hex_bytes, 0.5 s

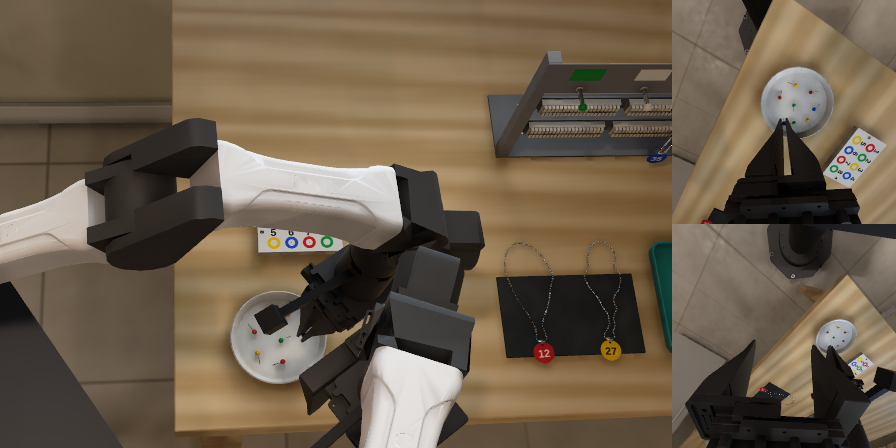R 110 991 192, 0 100 -1, -62 1 78, 75. L 86 1113 335, -20 97 -13, -64 -3 77, 5. Camera 1160, 10 92 39, 99 -11 0

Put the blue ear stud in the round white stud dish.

8008008008008008000008127D791C8027F4801F54
